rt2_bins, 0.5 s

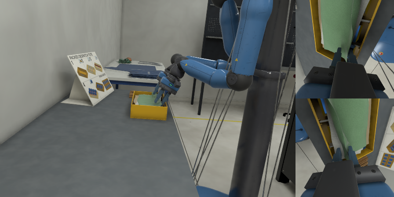R 374 -237 876, 44 0 -90, 90 0 44, 24. L 371 -51 877, 43 0 -90, -90 0 -43, 24. Base. Camera 456 1136 1193, -2 -97 -25, -100 0 7

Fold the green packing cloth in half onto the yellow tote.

0 123 129 132 128 128 128 189 123 128 132 128 128 128 191 128 128 128
